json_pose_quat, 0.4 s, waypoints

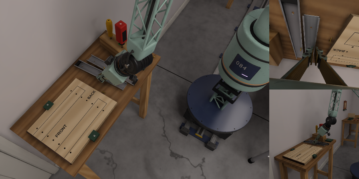R 679 -469 32, 14 -58 -81, 97 24 -1, 4. Base. Camera 973 46 907, -35 -35 -87, -70 71 0
{"arm": {"position": [0.679, -0.469, 0.032], "rotation": [0.243, 0.586, 0.748, -0.194], "gripper": 0.004}, "base": [0.000, 0.000, 0.000]}

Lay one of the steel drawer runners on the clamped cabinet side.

{"arm": {"position": [0.683, -0.464, 0.033], "rotation": [0.242, 0.589, 0.747, -0.190], "gripper": 0.000}}
